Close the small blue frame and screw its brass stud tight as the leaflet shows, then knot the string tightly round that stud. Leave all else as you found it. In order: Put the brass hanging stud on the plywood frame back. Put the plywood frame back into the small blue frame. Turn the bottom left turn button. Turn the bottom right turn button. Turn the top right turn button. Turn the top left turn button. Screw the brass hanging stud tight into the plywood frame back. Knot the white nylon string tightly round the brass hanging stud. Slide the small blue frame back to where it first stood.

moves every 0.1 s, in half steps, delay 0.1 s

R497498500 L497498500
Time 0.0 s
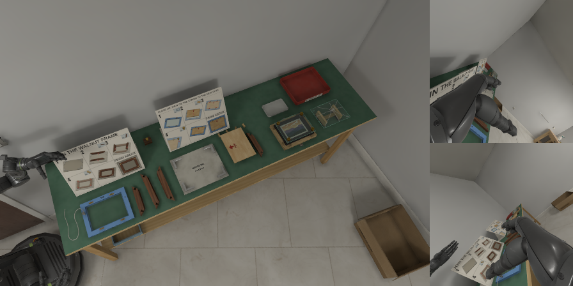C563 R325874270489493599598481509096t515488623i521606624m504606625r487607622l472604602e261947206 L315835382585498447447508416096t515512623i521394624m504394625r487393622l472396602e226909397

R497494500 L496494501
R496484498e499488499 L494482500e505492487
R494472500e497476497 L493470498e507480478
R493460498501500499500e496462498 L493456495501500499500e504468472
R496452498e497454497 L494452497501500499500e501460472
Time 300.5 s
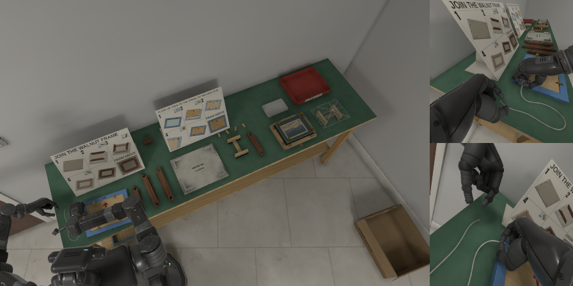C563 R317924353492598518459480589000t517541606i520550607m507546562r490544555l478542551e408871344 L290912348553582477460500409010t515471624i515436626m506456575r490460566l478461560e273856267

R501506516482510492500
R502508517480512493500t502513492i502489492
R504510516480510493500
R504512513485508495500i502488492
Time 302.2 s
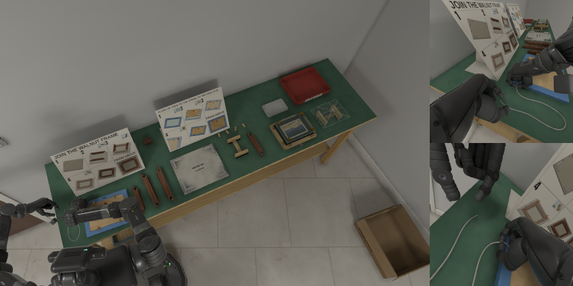C563 R317931357500600500468500595000t518541606i521550607m507546562r490543556l478542551e404871342 L290912348553582477460500409010t515471624i515436626m506456575r490460566l478461560e273856267

Rt500493500i498509500m499499509r500499506l501497506
Rt500492501i498511501r500498507l501498506
Rt500493501i498508501m500500502
Rt500495501i499503501m500500502r500499503l500500502
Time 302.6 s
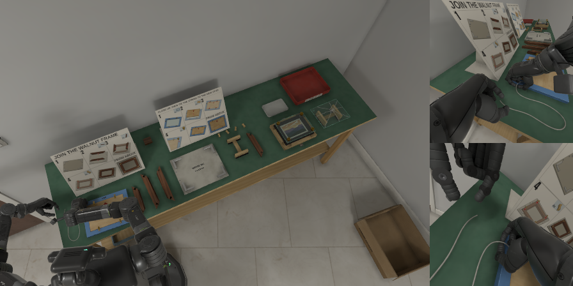C563 R317931357500600500468500595001t518536606i519558607m506544571r490541563l479539557e404871342 L290912348553582477459500409010t515471624i515436626m506456575r490460566l478461560e273856267

Rm500500502l500500502
Rt499500500r500500501
Rt500502499i500498499m500500501
Rt500505498i501496498m500500499r500500498l500500498
Rt500501500i500499500m500500501r499500500l500499500
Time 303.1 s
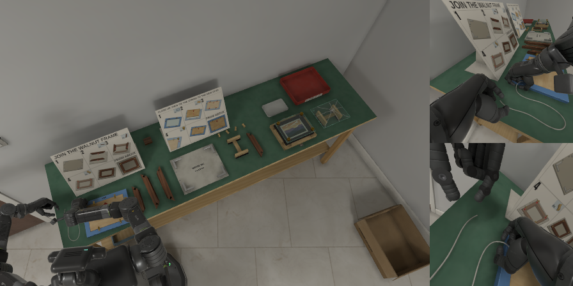C563 R317931357500600500468500595005t518532606i518561608m506544573r490540566l479539560e404871342 L290912348553582477460500409010t515471624i515436626m506456575r490460566l478461560e273856267

Ri500501501r500500501l500500501
Rl500500501
Rt499504500i500496500
Ri500495500
Rt500504500
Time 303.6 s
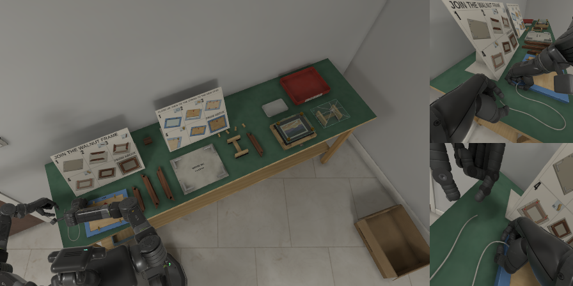C563 R317931357500600500468500595003t518534606i518559608m506544574r490540566l479539560e404871342 L290912348553582477459500409010t515471624i515436626m506456575r490460566l478461560e273856267

Ri501495500
Rt500502500
Rt500502500i501496500
Rt499504500i500496499
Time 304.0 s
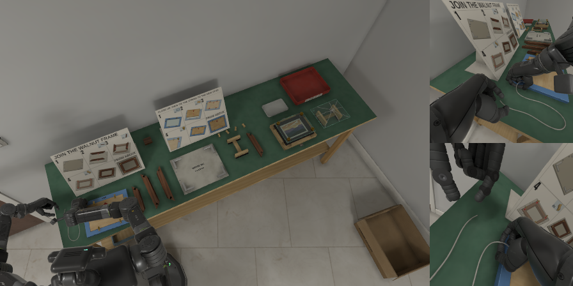C563 R317931357500600500468500595000t518538607i519553608m506544574r490540566l479539560e404871342 L290912348553582477460500409010t515471624i515436626m506456575r490460566l478461560e273856267

Rt499505500i500496499
Ri501496499
Rt500505499i501496499
Rt500501499i500499499
Rt501508495i501493495m500500499r500500498l500500499
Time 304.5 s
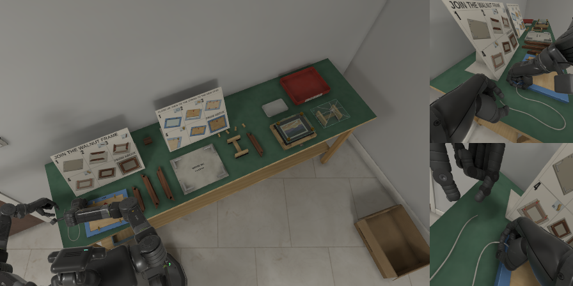C563 R317931357500600500468500595000t518540607i520551608m506544574r490540566l479539560e404871342 L290912348553582477460500409010t515471624i515436626m506456575r490460566l478461560e273856267

Rt502515490i502487490m500500497r500500497l501500497
Rt502517489i503485489r500500497
Rt502515490i503486490m500500497r500500497l501501497
Rt502512492i502489492m500500497r500500497
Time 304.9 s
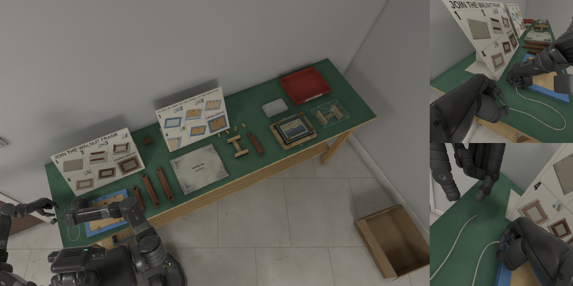C563 R317931357500600500468500595000t518542606i520550607m506544571r490540563l479539557e404871342 L290912348553582477459500409010t515471624i515436626m506456575r490460566l478461560e273856267

Rt502514491i503487491m500500497r500500497l500500498
Rt502513492i503488492m500500497r500500497l500500498
Rt501509495i501492495m500500497l500500498
Ri502492495m500500497r500501497l500501498 Li500501500
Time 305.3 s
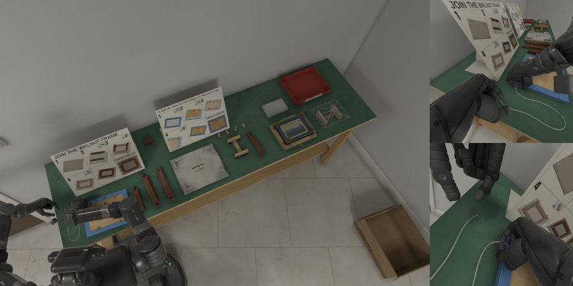C563 R317931357500600500468500595000t518541606i520550607m506544567r490540559l479540554e404871342 L290912348553582477459500409010t515471624i515436626m506456575r490460566l478461560e273856267

R503496500m500500497l500501498 L504498499499496499500t500499500
R503492497500500503500m500500497l500501498 L507498499499492496500
R503488494501500504500t502511494i502490494m500501498r499501499 L510500499499484490500
R503484492502500509500t502509495i502492495l500501499 L514500498499476487500
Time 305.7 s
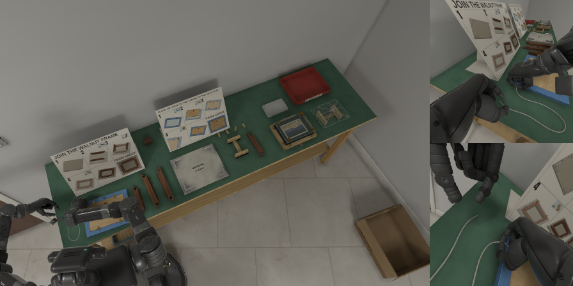C563 R317931357500600500468500595000t517541606i519550607m506544563r490541557l478541552e404871342 L290912349555581478463500407008t515470624i515437626m506456575r490460566l478461560e273856266

R503482492502500509500r500501499 L516502496498472486500
R503482492502500511500r500501499 L517502498498470486500
R503482492501500513500r500502499 L517504498499468484500
R505482493499500517500 L519504497498468483500e493508457
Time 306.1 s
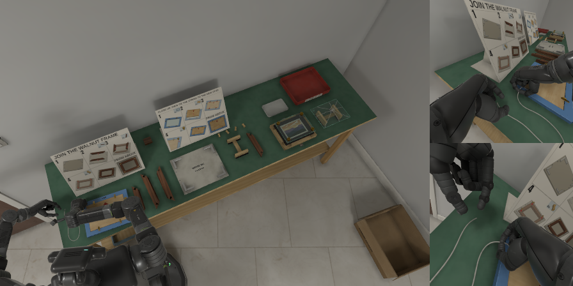C563 R317928355493600502468496595000t517541606i519550607m506545563r490542556l478542551e406871343 L293913349566575488481502402008t515470624i515437626m506456575r490460566l478461560e272859259

R506480495496502522500e533506516 L519504497498468483500e493506460
R509480495496502528500 L519504497498468483500
R509480495494502529500 L517502498499470484500
R509482495495502527500 L517502498499472487500
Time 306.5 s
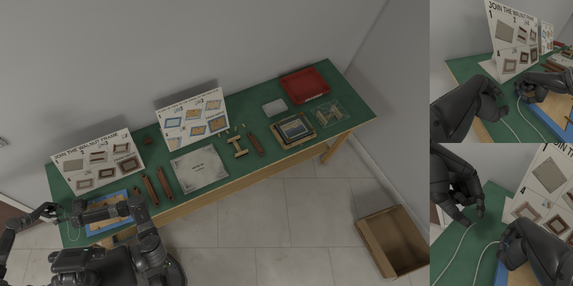C563 R317924354476597500470493595000t517541606i519550607m506545563r490543556l478542551e415874346 L297914349575566504505501400008t515470624i515437626m506456575r490460566l478461560e271861250

R506486497496500520500 L514500498499478490500
R504490499498500515500 L509500498499486493500
L504500499499492496500
hold
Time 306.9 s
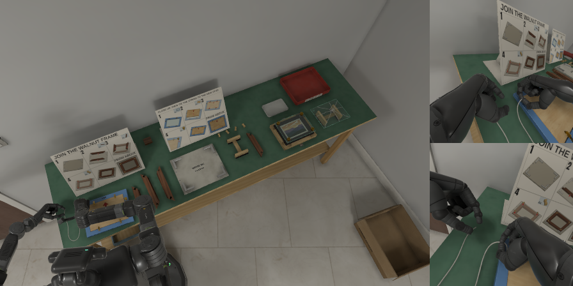C563 R317922354466594498472492596000t517541606i519550607m506545563r490543556l478542551e419876347 L299914349578562512515500401008t515470624i515437626m506456575r490460566l478461560e271861246

hold
hold
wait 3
L508500500496500498500
L516502499492498497500
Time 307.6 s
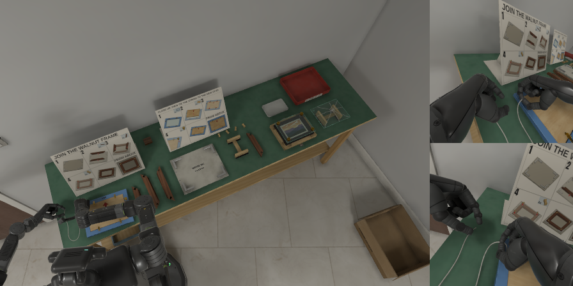C563 R317922354465594498472492596000t517541606i519550607m506545563r490543556l478542551e420876347 L299914349578561513516499401008t515470624i515437626m506456575r490460566l478461560e271861246

L527506500485494492500
L535510500481490491500
L540512502479490489500
L538512500481492491500
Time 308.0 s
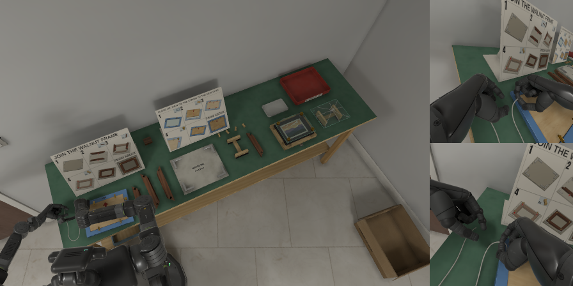C563 R317922354465594498472492596000t517541606i519550607m506545563r490543556l478542551e420876347 L304916349581558510520488403008t515470624i515437626m506456575r490460566l478461560e270860247

L534512501486496494500
L528512501
L524510502
L520510501
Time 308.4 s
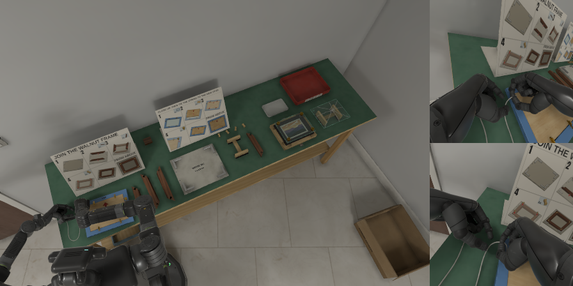C563 R317922354465594498472492596000t517541606i519550607m506545563r490543556l478542551e420876347 L310919349583556507522479405008t515470624i515437626m506456575r490460566l478461560e271860250

L516508499
L513504499
hold
hold
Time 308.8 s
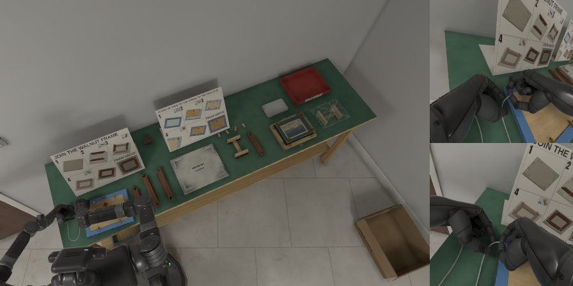C563 R317922354465594498472492596000t517541606i519550607m506545563r490543556l478542551e420876347 L312921350583556507522479405008t515470624i515437626m506456575r490460566l478461560e271861250

hold
Lt499498500i500503500
Lt500496500i501506500
Lt500496500i501506500
Lt500496500i501506500
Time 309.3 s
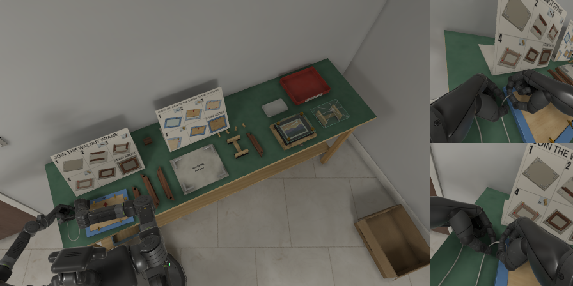C563 R317922354465594498472492596000t517541606i519550607m506545563r490543556l478542551e420876347 L312921350583556507522479405004t515467624i516441626m506456575r490460566l478461560e271861250

Lt500496500i501506500
Lt500496500i501506499
Lt500496500i501506499
Lt500496500i501505499
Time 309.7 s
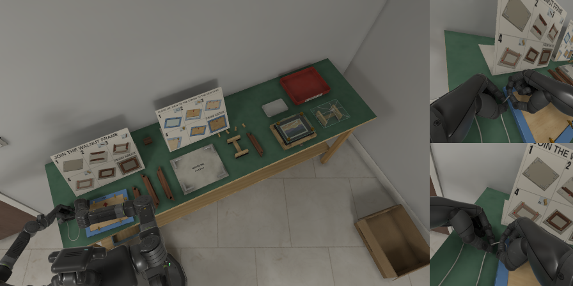C563 R317922354465594498472492596000t517541606i519550607m506545563r490543556l478542551e420876347 L312921350583556507522479405000t515463624i517448626m506456575r490460566l478461560e271861250

Lt499496500
Lt499495500i500504499
Lt500494500
Lt500493500
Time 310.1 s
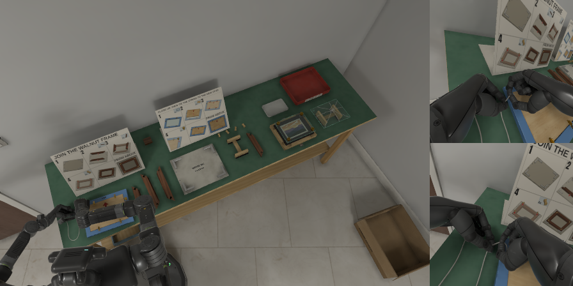C563 R317922354465594498472492596000t517541606i519550607m506545563r490543556l478542551e420876347 L312921350583556507522479405000t515460625i517449626m506456575r490460566l478461560e271861250

Lt500493499
Lt501493497i501506498m500500499
Lt501488496i502512496m500500497r500499498l501500498
Lt502484494i503515494r500500497
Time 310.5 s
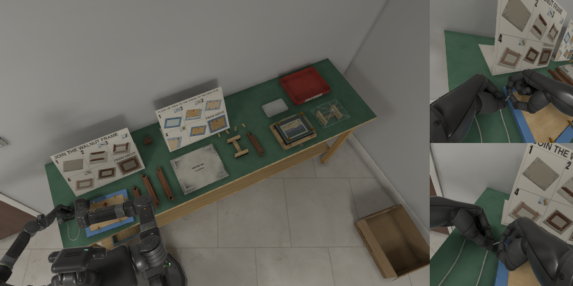C563 R317922354465594498472492596000t517541606i519550607m506545563r490543556l478542551e420876347 L312921350583556507522479405000t515459625i517449626m506456574r490460566l478461559e271861250

Lm500500497r500500497l501500497
Lm500500497r500500497
Lm500500497r500500497l501500498
Lm500500497r500500497l500500498
Lm500500497r500500497l500500498
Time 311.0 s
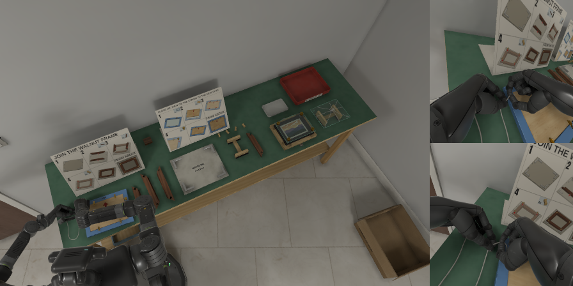C563 R317922354465594498472492596000t517541606i519550607m506545563r490543556l478542551e420876347 L312921350583556507522479405000t515458625i521449626m506456569r490460561l479461555e271861250

Lt501485495m500500497l500500498
L501496499m500500497r500499498l500499498
L500494500m500500497r500499498l500499498
L499488501m500499498
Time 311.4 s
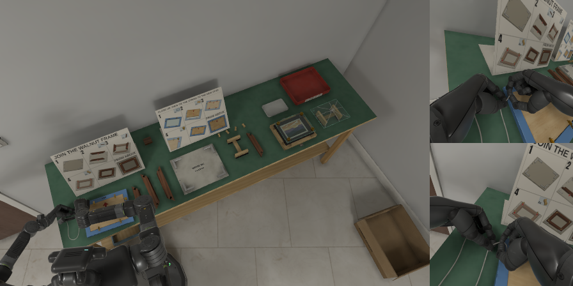C563 R317922354465594498472492596000t517541606i519550607m506545563r490543556l478542551e420876347 L312920350583556507522479405000t515458625i521449626m506456564r490459558l479460552e271861250

L499484501m500499498r499499499l500499499
Rt501507496i501494496m500500501r500499501l500500501 L499482501l500499499e494486503
Rt501500498i500501499m500500502r500498503 L499484501r500499499l500499499
Rt501492500i499510500m500500506r500499505l500499504 L499488501r500498499
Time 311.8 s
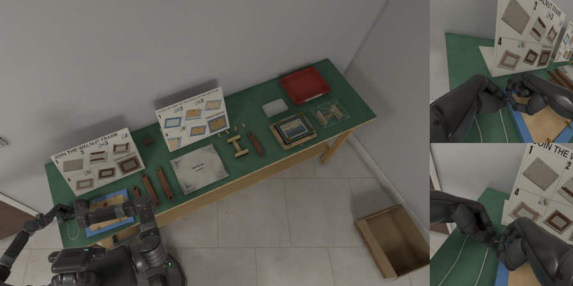C563 R317922354465594498472492596000t517541606i519551607m506545564r490542557l478542552e419876346 L312918350583556507522479405000t515457625i521449626m506455562r490458557l478459551e270859251

Rt500489502i498513501m500499506r500499506l501498505
Rt500490502i499511501r500499504
Rt499495500i499505500m500500502r500500502l500500502
Rt500499499i500501500m500499505r500500502l500500502
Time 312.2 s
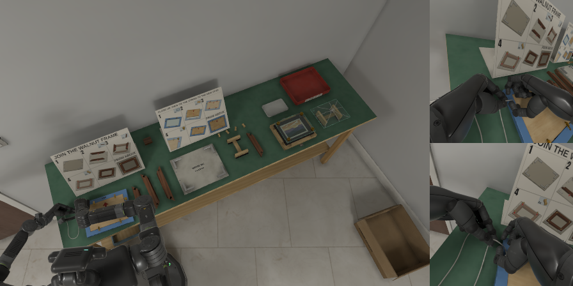C563 R317922354465594498472492596009t518530607i518564608m506544570r490541563l478540556e420876346 L311917350583556507522479405000t515458625i521449626m506455562r490457556l478458551e270858251

Rr500500502 L500496497
R501500499r500500502
R501504499501500499500r500500502l500500501 L497496497
R501508499500500497500r500499501 L497496497
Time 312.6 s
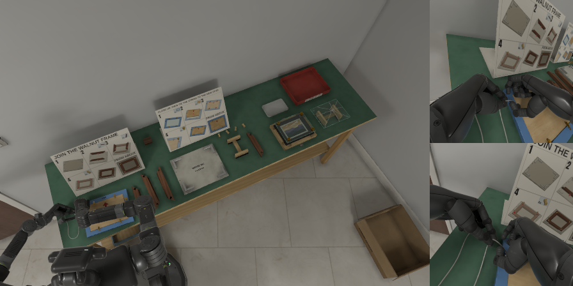C563 R317922354465594498472492596008t518530606i518564608m506543574r490541565l478540558e420876346 L311917350583556507522479405000t515458625i521449626m506455562r490457556l478458551e270858250

R500512500502500496500r500499501 L497496497
R500512500l501499501 L499496499
R500512500500500497500 L501496499
R500506500
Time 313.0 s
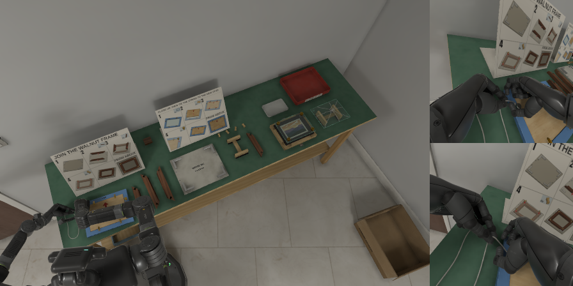C563 R317925354468595499471491595008t518530606i518564608m506543574r490540566l479539559e418876346 L310917350583556507522479405000t515458625i521449626m506455562r490457556l478458551e270858250

hold
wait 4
R502502496501500499500
R499508493502502496500t500503500i500497500
Rt500505500i501495500
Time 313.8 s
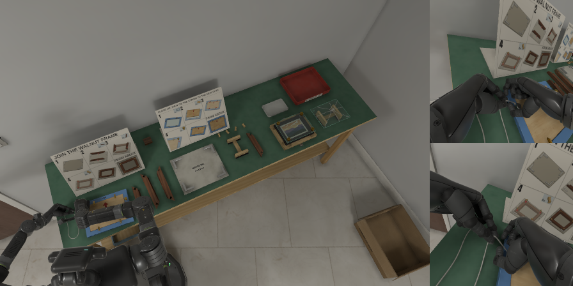C563 R317926354468595499471492595008t518530606i518564608m506543574r490540566l479539560e418877345 L310917350583556507522479405000t515458625i521449626m506455562r490457556l478458551e270858250

R499502496501500499500i501495500
Ri501495500
Ri500495500
Rt500501500i500495500
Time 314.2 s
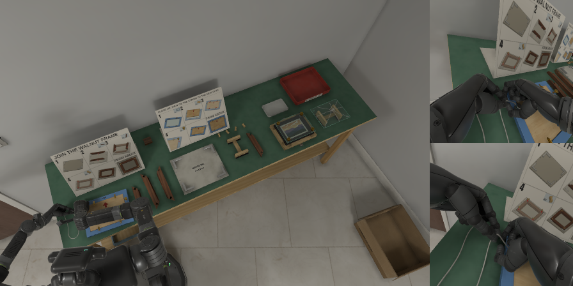C563 R316927353470595499472492596001t518535607i519558608m506543574r490540566l479539560e416877344 L310917350583556507522479405000t515458625i521449626m506455562r490457556l478458551e270858250

Rt500502500i500495500
Rt500503500i501496500
Rt500503500
Rt500504500
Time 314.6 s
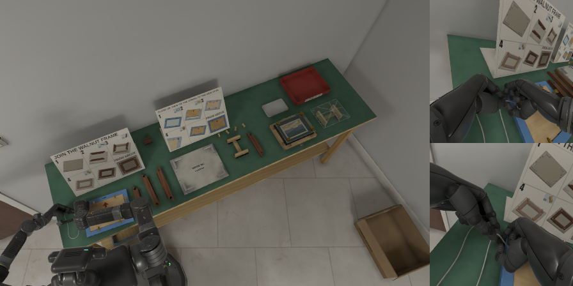C563 R316927353470595499472492596000t518537607i519552608m507543574r490540566l479539560e416877344 L310917350583556507522479405000t515458625i521449626m506455562r490457556l478458551e270858250

Rt500505500
Rt500502499i500499499
Rt500502498i500497498m500500499r500500498l500500499
Rm500500497r500500497l500500498
Rr500500497l500500497
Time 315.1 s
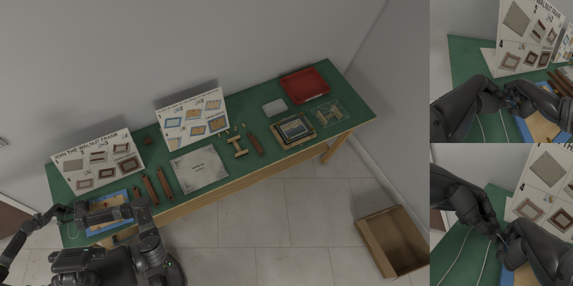C563 R316927353470595499472492596000t517540607i519552608m506543574r490540566l479539559e416877344 L310917350583556507522479405000t515458625i521449626m506455562r490457556l478458551e270858250

Rm500500497r500500497
Rm500500497r500501498l500501498 Lt501488496i498513495m500500501r500500501l500500501
Rr500501498 Lt501497498i497505498m500501505r500501502
Rm500501498 Lt501507499i497493500m500501506r500501505l501502504
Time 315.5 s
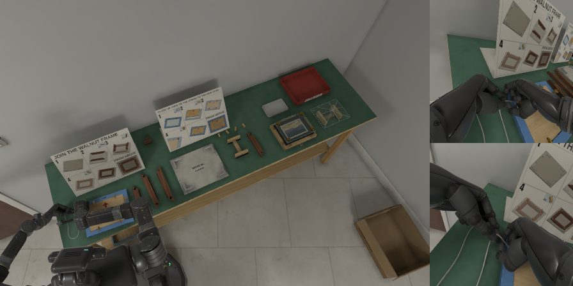C563 R316927353470595499472492596000t517540606i519551608m507543569r490541562l478540556e416877344 L310917350583556507522479405000t513458625i518449626m506455563r490457556l478458551e270858250

Lt503510499i498488500m500502508r500502505l501502507
Lt503509499i497485500m500500507l501502506
Rt501505497i501494496 Li498491499m500500505r500500502l500501504
Rt502512493i503488492l500500499 Lt500502500i499497500r500500502l500500502
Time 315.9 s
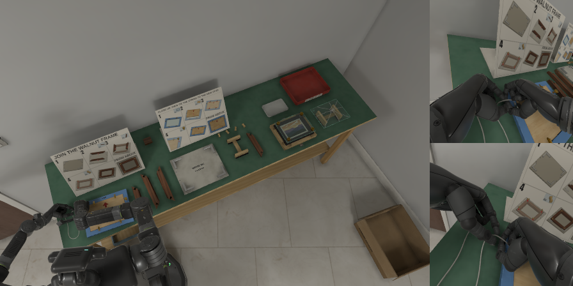C563 R316927353470595499472492596000t517540606i519551608m507544568r490541561l478540556e416877344 L310917350583556507522479405006t515468624i515438625m506457573r490459562l479461558e270858250

Rt503518488i504483487m500500498r500501498l500501498 Lr500500502
Ri504484488m500500497r500500497 Li500501500r500500502
Rm500500497r500501497l501501498 Lt500499500r500500502
Rm500500497l500501498
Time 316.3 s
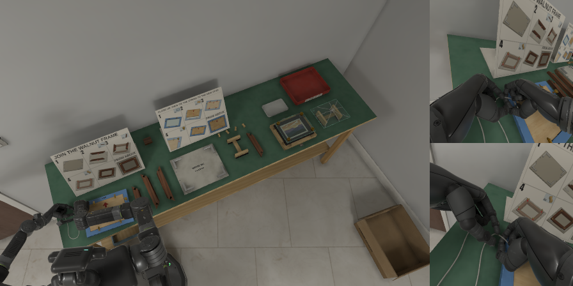C563 R316927353470595499472492596000t517540606i519550607m507544565r490541558l478541553e416877344 L310917350583556507522479405007t515469624i515437626m506457574r490459565l478461560e270858250

Rm500501498r499501498l500501498 Lr500501501
Rr499501498
hold
L497494500
L490490498
R501496499m500500499 L479482498
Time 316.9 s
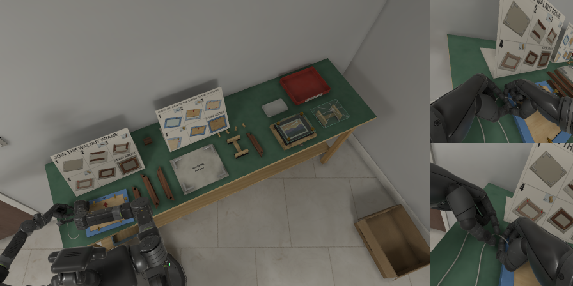C563 R316927353470595499472492596000t517540606i519550607m507545563r490543556l478542551e416877344 L310917350583556507522479405006t515469624i515438626m506457574r490460566l478461560e270858250

R501494499 L472478496501504501500t500502500i500498500
R501488499501498499500 L469478496503512506500
R501482499502498496500 L470482497507518510500
R500476500505496493500e485482511 L476488500509526513500
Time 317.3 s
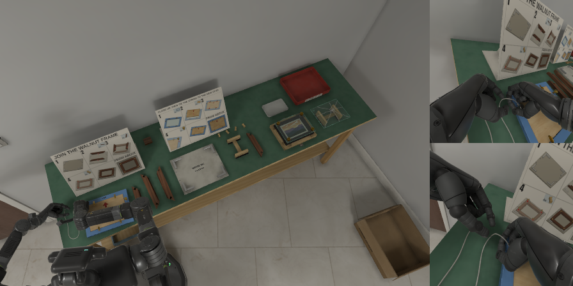C563 R316926353471596500471491595000t517540606i519550607m507545562r490543556l478542551e416876344 L304913349582558504518481404009t515470624i515436626m506457574r490460566l478461560e269857250

R497472497505496490500e483478511 L479494501511530515500
R497466497506494492500e480476510 L482494501512532516500
R495462494506494492500 L479494501513534518500
R493456493507494490500 L482494501512534519500
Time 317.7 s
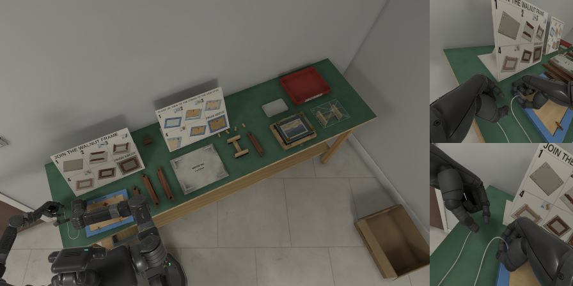C563 R315922353475597502468490594000t517540606i519550607m507545562r490543556l478542551e413873346 L299912349576564495503488401009t515471624i515436626m506457574r490460566l478461560e270857253

R491452490509492489500 L482496501511534517500
R488446490510492488500 L482494501512534516500
R486446488512492486500 L482496498512534516500
R486446485510492488500 L483494499512530516500
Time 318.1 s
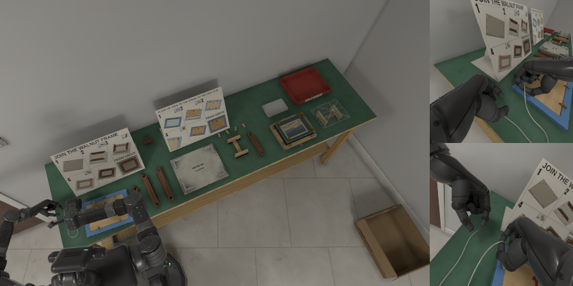C563 R313912352483598507462487592000t517540606i519550607m507545562r490543556l478542551e407867347 L294912349565574483478496403009t515471624i515436626m506457574r490460566l478461560e272857262

R488446487510492488500 L486494499509528516500
R492446488510492491500e470464503 L490496498508522512500
R495448488509492492500e474452510 L496496498505516509500
R502454490509494495500e482448516 L499498499
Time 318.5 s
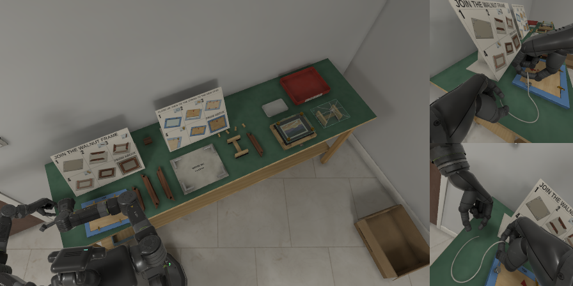C563 R311902350490599513456484588000t517540606i519550607m507545562r490543556l478542551e402860348 L291912348554581478462500408009t515471624i515436626m506457574r490460566l478461560e273856266

R509456492506496497500e494460517
R513458493506496500500e499474514
R516460494504496502500e505484512
R516460494503496503500e508486512
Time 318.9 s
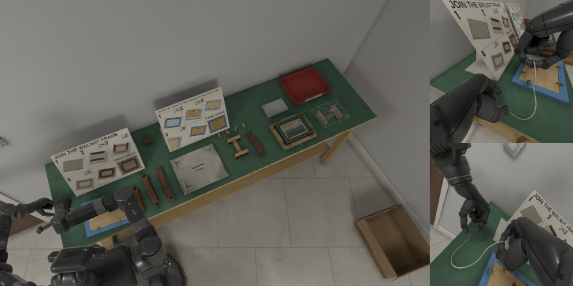C563 R312894348491598518453480586000t517540606i519550607m507545562r490543556l478542551e402854351 L290912348553582477460500408009t515471624i515436626m506457574r490460566l478461560e273856266

R516460494503496503500e505482512
R514460492504496502500e504468516
R514460492504496502500e502458517
R516462494504496502500e504462516
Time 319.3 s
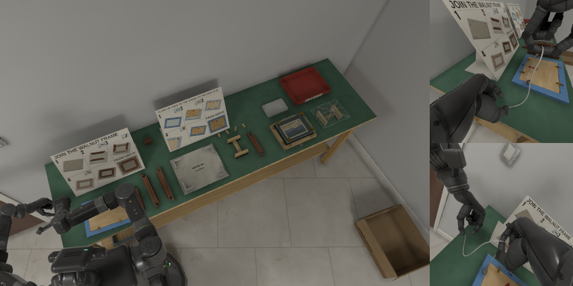C563 R314887347489598519451478584000t517540606i519550607m507545562r490543556l478542551e403850353 L290912348553582477460500408009t515471624i515436626m506457574r490460566l478461560e273856266

R514464495503498503500
R512474495503498503500
R507480496
R506488497
